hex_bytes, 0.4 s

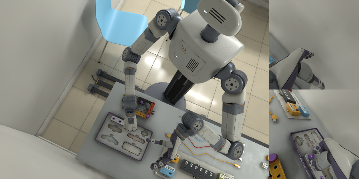R 73 1258 227, 0 100 1, 10 1 -99, 14, tips 15 26 124, 16 67 126, 7 43 73, -10 41 65, -22 39 59. L 131 871 43, -97 19 -13, -19 -35 92, 96, tips 15 12 123, 21 -106 124, 4 -106 125, -13 -107 122, -28 -104 102. Base. Camera 1312, 6 93 36, 100 -7 0

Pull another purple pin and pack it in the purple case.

8107E676F800800800DB4800800800800800800800800800800800800800800800800800800800800800000800800800800800800800800800800800800800800800800800800
